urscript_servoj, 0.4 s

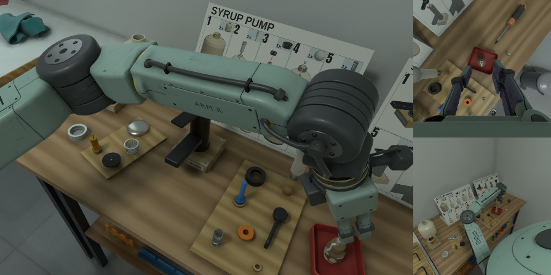R joints 3 104 80 80 -86 -82 140, 709 -478 180, 32 -31 -90, -70 -71 0, 44. Torso joints 620. Camera 384 -428 589, 56 39 -73, 62 -78 5
servoj([0.0589, 1.8238, 1.3897, 1.3878, -1.4942, -1.4384, 2.4387])
rq_move(161)
set_torso([0.620])

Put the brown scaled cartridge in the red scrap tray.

servoj([-0.0158, 1.8486, 1.3383, 1.5152, -1.5259, -1.4826, 2.3787])
